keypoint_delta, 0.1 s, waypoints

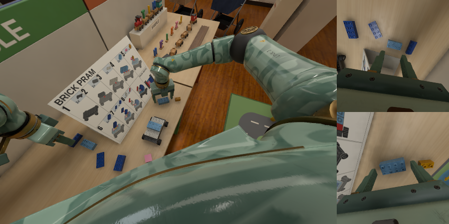R -29 523 371, 0 100 0, 96 0 29, 87. L -374 404 105, 0 100 0, -94 0 33, 41. Base. Camera 555, 0 88 48, 100 0 0

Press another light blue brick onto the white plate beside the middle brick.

R500514500502500500501499501 L500500500 B500500499
